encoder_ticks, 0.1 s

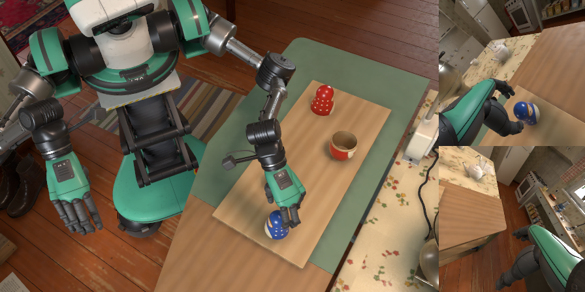R joints 95 44 -46 104 -120 103 -136, 577 -187 1036, 0 0 -100, 100 0 0, 96, tips 15 -12 123, 21 106 124, 4 106 125, -13 107 122, -28 104 102. L joints 83 38 -51 84 44 -83 40, 688 217 890, 0 -1 -100, -99 -12 0, 59, tips 14 -9 124, 24 -84 125, 6 -84 125, -10 -40 66, -21 -39 60. Torso joints 145. Camera 1080 -20 1774, -58 16 -80, 35 93 -7
3131,2546,1520,3231,684,3223,500,96,15,-12,123,21,106,124,4,106,125,-13,107,122,-28,104,102,2988,2476,1468,3006,2551,1098,2505,59,14,-9,124,24,-84,125,6,-84,125,-10,-40,66,-21,-39,60,145

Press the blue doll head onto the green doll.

3131,2546,1520,3231,683,3223,500,96,15,-12,123,21,106,124,4,106,125,-13,107,122,-28,104,102,2987,2478,1469,3009,2550,1098,2506,59,15,-9,124,24,-84,125,6,-84,125,-10,-40,66,-21,-39,60,145
